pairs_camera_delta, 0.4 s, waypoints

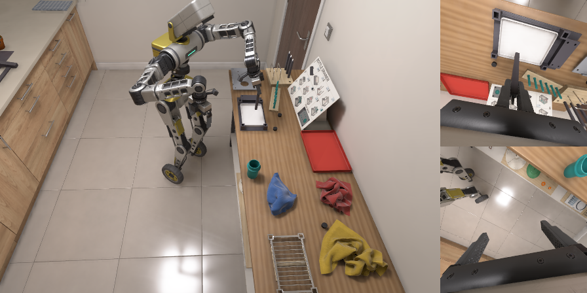R -98 -135 1376, -3 65 76, 71 54 -44, 110. L 227 -321 1618, 31 61 73, -3 -76 65, 13. Base. Camera 1238, 3 -65 -76

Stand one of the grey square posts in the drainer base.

R: position x=+0 y=+0 z=+0 | L: position x=-63 y=+81 z=-35 rotation rx=-0.1 ry=+0.3 rz=+0.4 grip=-13 | base forward=+0 left=+0 turn_left=+0.0
